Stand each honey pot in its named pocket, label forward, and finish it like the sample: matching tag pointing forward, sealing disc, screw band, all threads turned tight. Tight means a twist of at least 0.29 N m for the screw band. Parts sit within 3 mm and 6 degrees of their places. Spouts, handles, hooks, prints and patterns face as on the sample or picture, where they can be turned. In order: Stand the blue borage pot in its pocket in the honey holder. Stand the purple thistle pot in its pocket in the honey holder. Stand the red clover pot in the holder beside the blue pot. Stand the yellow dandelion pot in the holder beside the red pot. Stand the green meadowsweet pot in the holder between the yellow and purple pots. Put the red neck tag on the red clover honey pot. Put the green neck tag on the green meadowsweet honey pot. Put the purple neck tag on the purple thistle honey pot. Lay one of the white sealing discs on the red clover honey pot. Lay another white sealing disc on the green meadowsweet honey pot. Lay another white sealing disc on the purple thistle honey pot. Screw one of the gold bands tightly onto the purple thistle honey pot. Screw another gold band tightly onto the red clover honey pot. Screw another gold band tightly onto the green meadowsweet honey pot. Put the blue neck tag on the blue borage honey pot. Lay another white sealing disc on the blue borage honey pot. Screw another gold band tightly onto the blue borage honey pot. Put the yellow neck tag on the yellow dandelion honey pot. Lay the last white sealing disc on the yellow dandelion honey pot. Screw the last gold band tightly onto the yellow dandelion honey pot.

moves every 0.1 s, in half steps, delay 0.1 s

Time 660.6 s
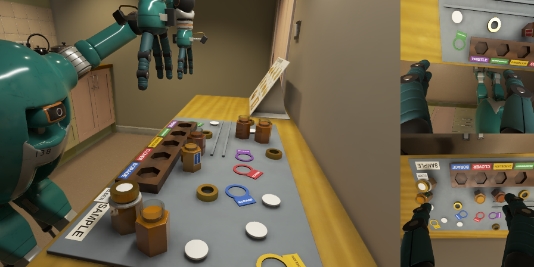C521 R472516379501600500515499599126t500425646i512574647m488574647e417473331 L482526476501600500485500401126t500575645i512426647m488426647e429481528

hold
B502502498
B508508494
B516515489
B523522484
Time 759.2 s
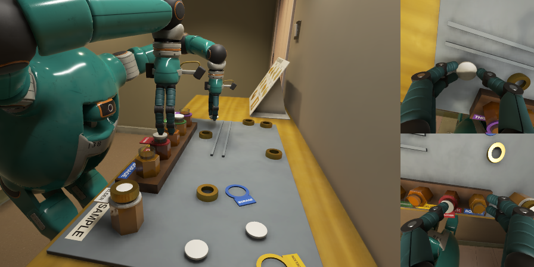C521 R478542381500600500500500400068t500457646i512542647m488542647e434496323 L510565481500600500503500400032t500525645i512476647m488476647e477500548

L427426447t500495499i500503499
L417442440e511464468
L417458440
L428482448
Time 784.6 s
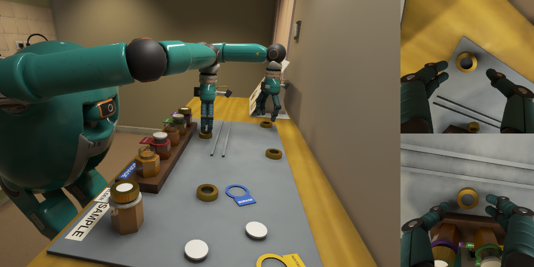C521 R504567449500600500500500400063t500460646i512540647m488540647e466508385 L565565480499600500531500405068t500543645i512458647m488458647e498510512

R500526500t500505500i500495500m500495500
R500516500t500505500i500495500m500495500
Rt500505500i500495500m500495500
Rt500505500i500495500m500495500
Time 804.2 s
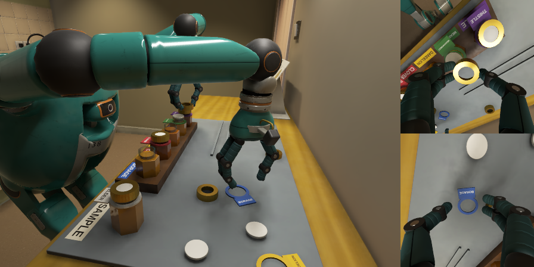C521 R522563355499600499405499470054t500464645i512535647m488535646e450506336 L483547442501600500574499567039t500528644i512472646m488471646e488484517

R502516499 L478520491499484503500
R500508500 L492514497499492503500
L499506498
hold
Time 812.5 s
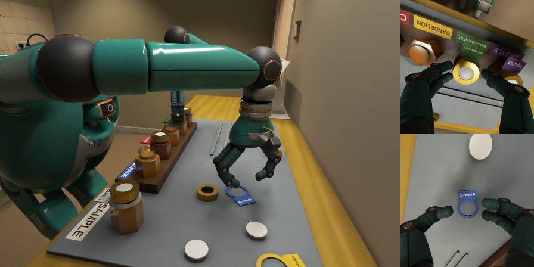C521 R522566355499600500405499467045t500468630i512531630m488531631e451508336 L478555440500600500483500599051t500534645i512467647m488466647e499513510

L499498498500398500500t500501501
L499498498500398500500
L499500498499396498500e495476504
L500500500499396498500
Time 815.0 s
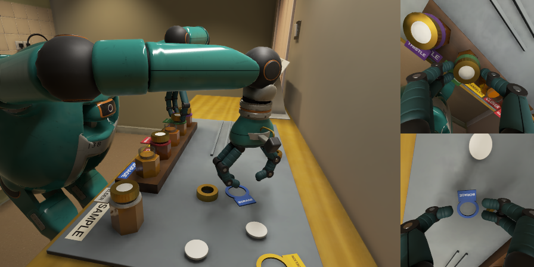C521 R522566355499600500405499467045t500468630i512531630m488531631e451508336 L478555440500600500551500414045t500532646i512470647m488469647e494496512

Lm500501500
Lt500486496i500510498m500510498
Lt500474491i500519495m500518495
Lt500468486i500525492m500524492
L500500500500528500500m500524492
L498502501500574500500t500469487i500526491m500525491e502506499
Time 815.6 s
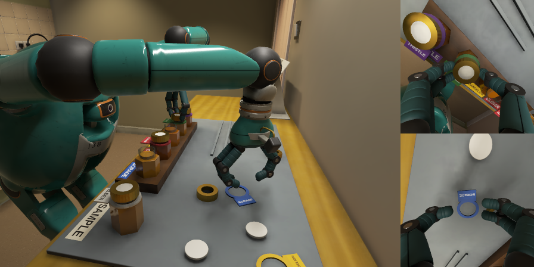C521 R522566355499600500405499467045t500468630i512531630m488531631e451508336 L478555440500600500551500414040t500528645i512471647m488471647e495496512

L497502499500602500500
L498502501501610502500t500470488
L500502500501612502500
L500502500501612502500e506518499
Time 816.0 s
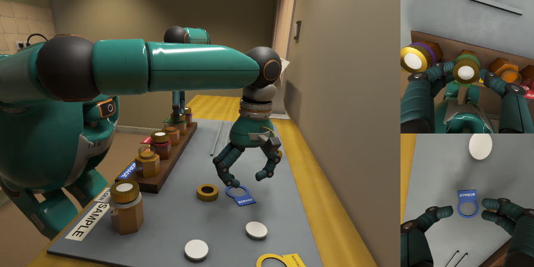C521 R522566355499600500405499467045t500468630i512531630m488531631e451508336 L477555440500600500488500401039t500527645i512471646m488472646e496499512

L498502501500612500500
L498502501500612500500
L501502502501612502500
L501500502501612502500e504516498
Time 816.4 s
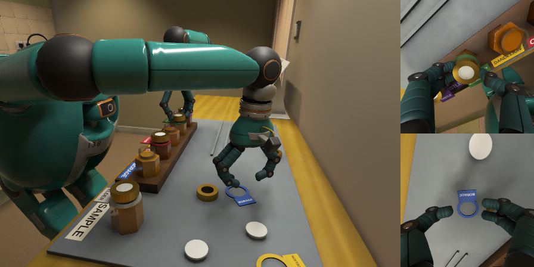C521 R522566355499600500405499467045t500468630i512531630m488531631e451508336 L477555440501600500418501442039t500527645i512471646m488472646e497503511

L501500502501612502500
L500502500501612502500
L500502500501600502500e504516500
L500502500500578500500
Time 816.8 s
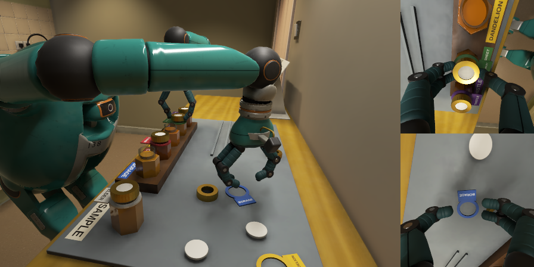C521 R522566355499600500405499467045t500468630i512531630m488531631e451508336 L477555440500600500402500522039t500528645i512471646m488472646e498507511

L500500500500556500500
L500500500501540502500
L500502500501534502500
L500502500500532500500
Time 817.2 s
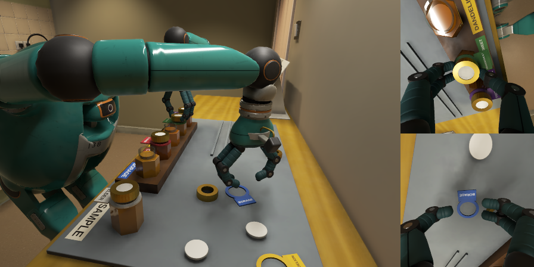C521 R522566355499600500405499467045t500468630i512531630m488531631e451508336 L478555440501600500422500563039t500528645i512471646m488472646e498509511

L498500501500532500500
L500500500501532502500
L500502500501534502500
L500502500500534500500e499498498
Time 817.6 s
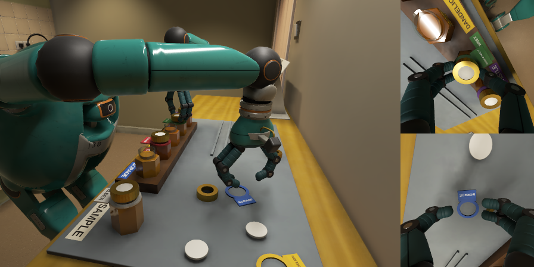C521 R522566355499600500405499467045t500468630i512531630m488531631e451508336 L478556440500600500439500579039t500528645i512471646m488472646e499511511

L497500499502528499500
L500500500500500500500
hold
hold
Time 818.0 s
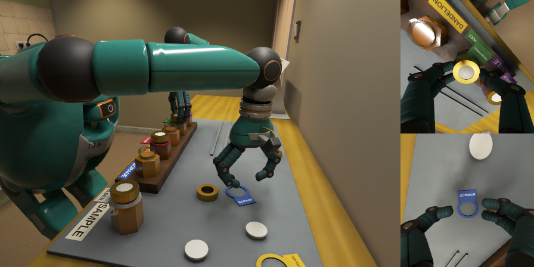C521 R522566355499600500405499467045t500468630i512531630m488531631e451508336 L478556440501600500451500587039t500528645i512471646m488473646e499511511

hold
hold
R500504500
R499520498
R499538498500498500500
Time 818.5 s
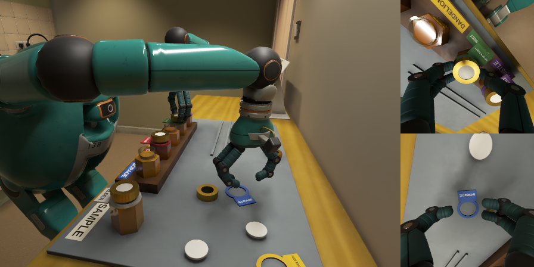C521 R522566355499600500405499467045t500468630i512531630m488531631e451508336 L478556440500600499449501586039t500527645i512471646m488473646e499511511

R501548497
R499546498
R500534500
R500522500
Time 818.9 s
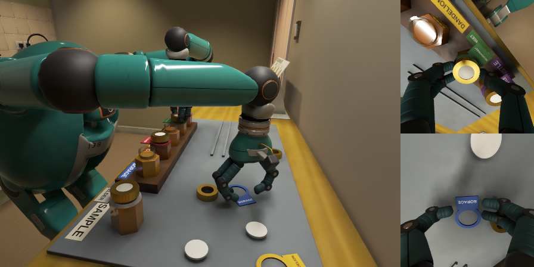C521 R522575355499600500406499467045t500468630i512531630m488531631e451513335 L478556440500600499449501586039t500527645i512471646m488473646e499511511

R500510500
Rt500499500
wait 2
R500506500t500506500i500495500m500495500 Lt500484495i500514497m500512497
L499498498503500501500t500500499i500501500m500501500
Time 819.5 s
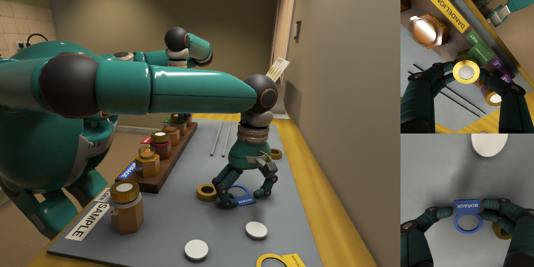C521 R522578355499600500406499467045t500468629i512531630m488531630e451514335 L478556440501600499449501586039t500528645i512471646m488473646e499511511

Lt500501500i500499500m500499500
Rt500504500i500495500m500495500 Lt500502500i500498500m500497500
R499504498i500495500m500495500 L501498502t500503500i500496500m500496500
Rt500498500i500500501m500500501 Lt500508500i500492500m500492500
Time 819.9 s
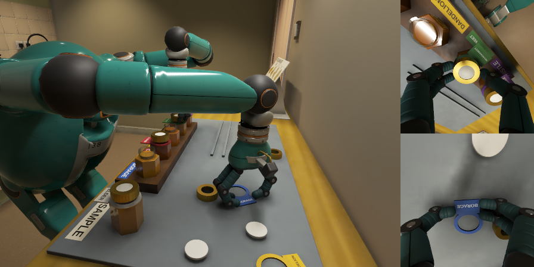C521 R522578355499600500406499467036t500473629i512526630m488526630e451514335 L478555440500600501449500586044t500531645i512469646m488470646e499510510

Rt500501499i500498499m500498499 L500496500t500512500i500490500m500489500
L500492500t500509500i500493500m500492500
R500502500t500503499i500497499m500497499 L502490499i500496500
R500498500 L502490499
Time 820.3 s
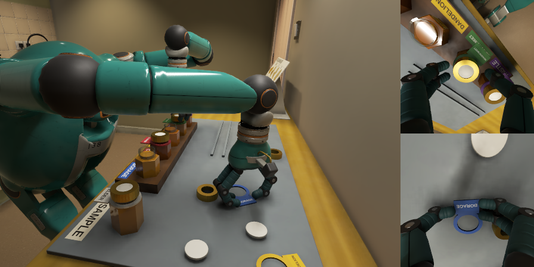C521 R522578355499600500406499467036t500473629i512525630m488525630e451514335 L478554440500600501449500586064t500541645i512460646m488461646e499510510

R500494500i500498500m500498500 L500488500
R500486500t500504499m500498500 L500486500
R498474501500502500500t500505499i500497500m500497500 L498484501
R492462502500508500500i500496499m500496499 L496484502
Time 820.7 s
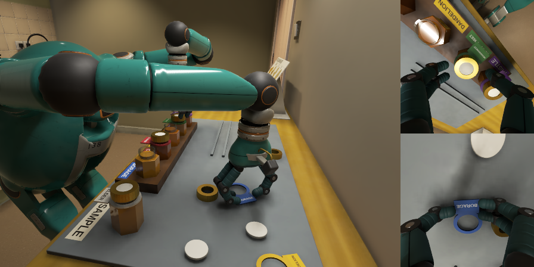C521 R522576355499600500406499467035t500473629i512525630m488525631e451513335 L478551440500600501449500586065t500542645i512460646m488460646e498509510

R475450508500528500500t500506498i500495498m500495498 L493484504500498500500
R455442513500550500500i500494498m500494498 L489484505500496500500
R432440520500570500500t500507498 L488484503500496500500
R417444525501582502500t500508497i500493498m500493498 L488486503
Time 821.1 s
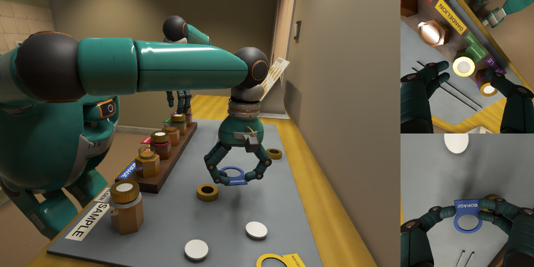C521 R515565357499600500400499493035t500473630i512525631m488525631e447507332 L476548441500600501448500585065t500542645i512460646m488460646e498507510

R410454526499588503500e444454463 L489486505500498500500e490466512
R409462527499590503500 L489488505500496500500e489464514
R407468528501590502500 L489488505
R409476527501590502500 L491492504500498500500
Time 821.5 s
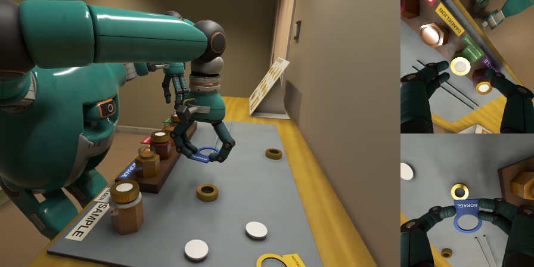C521 R495555363500600500416500555035t500473630i512525631m488525631e435498323 L474545442500600500446500584065t500542645i512460646m488460646e496501512

R409480527501590502500 L493492504500498500500
R405484529501588502500 L493492504500498500500
R405488529499584503500 L493492504500498500500
R409494529499578503500 L493494504
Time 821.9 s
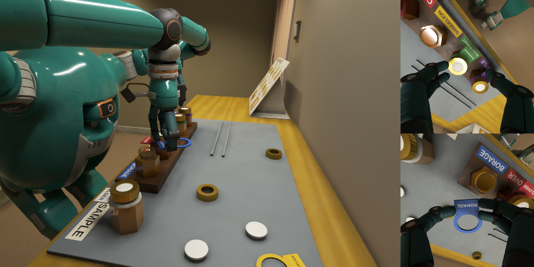C521 R475551369500600501467499594035t500473630i512525631m488525631e423493317 L472543443500600500445500583065t500542645i512460646m488460646e496500512

R423504524500564500500e462484490 L493496504
R438514519500550500500e470486493 L495498503500498500500
R461520512501532502500e486498494 L496500502
R483522506501518502500
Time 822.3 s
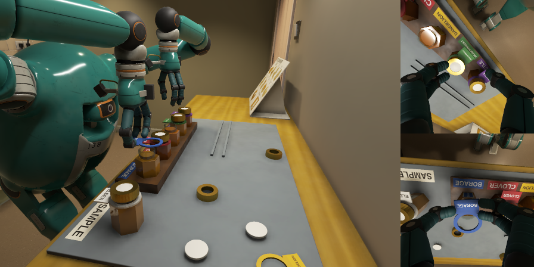C521 R460552375501600501510499600035t500473630i512525631m488525631e415489315 L471542444500600500444500583065t500542645i512460646m488460646e496499512

R496516502501508502500 L500502500
hold
hold
hold
R502500499501500506500
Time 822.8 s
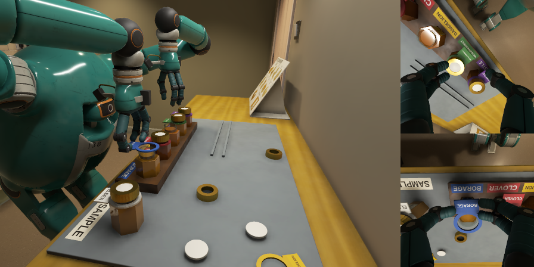C521 R459555375500600501515499599035t500473630i512525631m488525631e415490314 L471543444500600500443500582065t500542645i512460646m488460646e496499512

R504498498503500516500
R505500497504500518500
R504504500503500514500
R500506500
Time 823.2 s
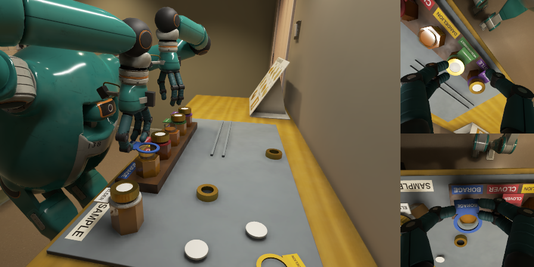C521 R459555375491600503515498599035t500473630i512525631m488525631e417491315 L471543444500600500443500582065t500542645i512460646m488460646e496499512

R496506500
R494506501498500496500
R500500500500500500500
R502498499
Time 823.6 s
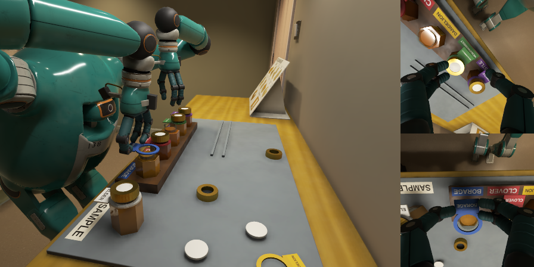C521 R458556375489599503515499599034t500473630i512525631m488525631e418491315 L470543444500600500444500583065t500542645i512460646m488460646e496499512

hold
hold
hold
hold
R496496502497500486500
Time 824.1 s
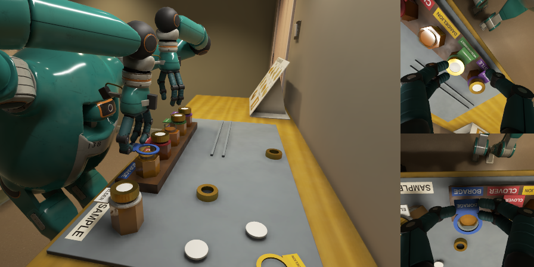C521 R459556375488599504515498599034t500473630i512525631m488525631e418491316 L470543444500600500443500583065t500542645i512460646m488460646e496499512

R495492503495500476500
R496492500497500481500
hold
hold
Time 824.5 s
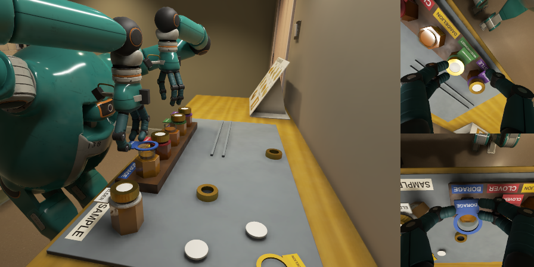C521 R458554375501600502515498599034t500473630i512525631m488525631e415490314 L470543444500600500444500583065t500542645i512460646m488460646e496499512

hold
R500500500499500503500
R503500501501500515500
R507502501504500527500
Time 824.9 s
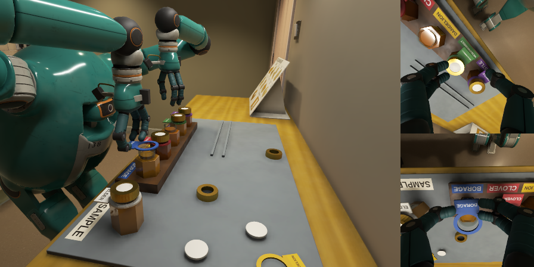C521 R458554375499600501515499599034t500473630i512525631m488525631e415490314 L470543444500600500443500582065t500542645i512460646m488460646e496499512

R506504499505500524500
R502506499503500514500
R497506499
R496506500499500498500
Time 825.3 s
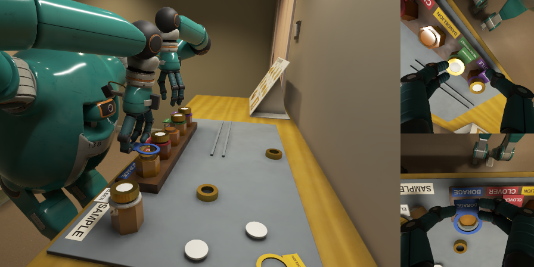C521 R459555375484599504515498599034t500473630i512525631m488525631e420492316 L471543444500600500443500582065t500542645i512460646m488460646e496499512

R496508502498500492500
R498510501498500487500
R498510501498500487500
R500512500497500488500
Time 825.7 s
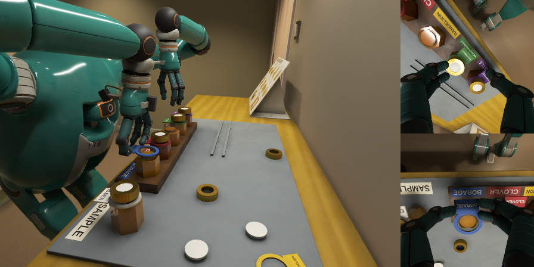C521 R458557375490599503515499599034t500473630i512525631m488525631e419492315 L471543444500600500444500583065t500542645i512460646m488460646e496499512

R500512500497500490500
R500512500499500489500
R499510498498500492500
R499510498499500494500
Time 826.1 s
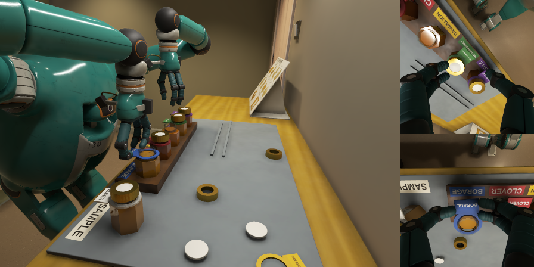C521 R458560375498600501515499599034t500473630i512525631m488525631e417492314 L471543444500600500443500583065t500542645i512460646m488460646e496499512

R500512500
hold
R500500500
hold
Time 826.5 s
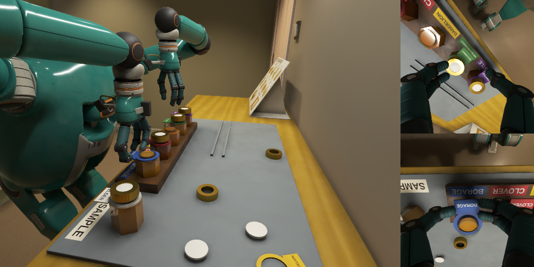C521 R458561375500600501515499599034t500473630i512525631m488525631e416493314 L470543444500600500443500582065t500542645i512460646m488460646e496499512

R500500500
hold
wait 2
Rt500507497i500495498m500495499
R500498500t500503499i500498499m500498499
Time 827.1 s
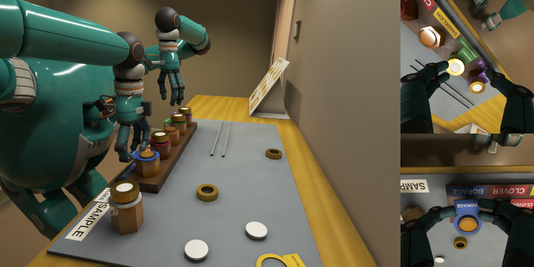C521 R458561375500600501515499599034t500473630i512525631m488525631e416493314 L471543444500600500443500582065t500542645i512460646m488460646e496499512

Rt500499500i500501500m500501500
R500494500t500498500i500502500m500502500
R500478500500498500500t500496500i500504500m500504500
R504462494500496500500t500496500i500505500m500505500
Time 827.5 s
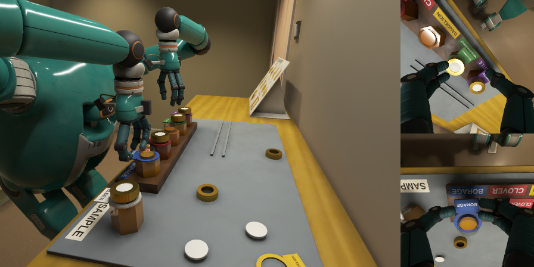C521 R458560375500600501515499599036t500472630i512526631m488526631e416493314 L471543444500600500443500582065t500542645i512460646m488460646e496499512

R523458469500490500500
R543464441500480500500
R559480420500472500500
R566492408500468500500
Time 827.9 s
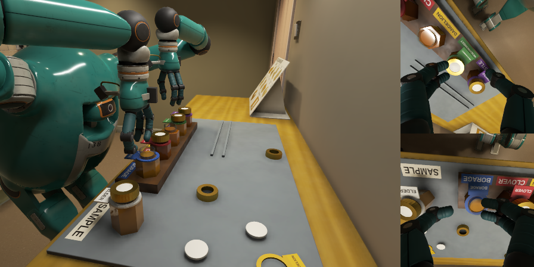C521 R465552366500600501504499600044t500469630i512530631m488530631e413492313 L470543444500600500443500583065t500542645i512460646m488460646e496499512

R569502404500464500500
R571510403499462498500e508512498
R571516403497462499500i500500499e517510503
R569520404497462499500
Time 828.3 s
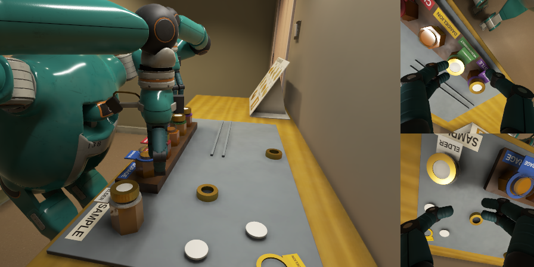C521 R479552345499600501478499598044t500469630i512530631m488530631e413496311 L470543444500600500443500582065t500542645i512460646m488460646e496499512

R565526410499464498500
R559530420499470498500
R548532434499476498500
R538532450499480498500
